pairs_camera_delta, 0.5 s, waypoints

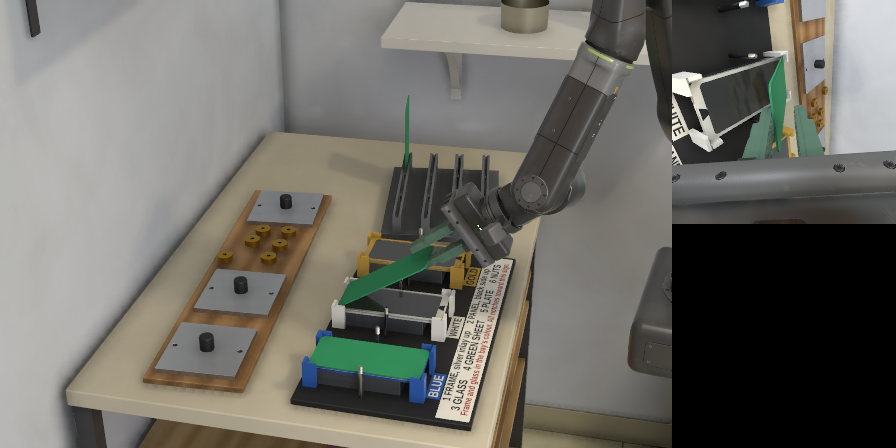R 130 43 1658, -77 44 47, -59 -78 -23, 20. Base. Camera 948, -2 -88 -47

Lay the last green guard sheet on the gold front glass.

position x=+38 y=+66 z=+23
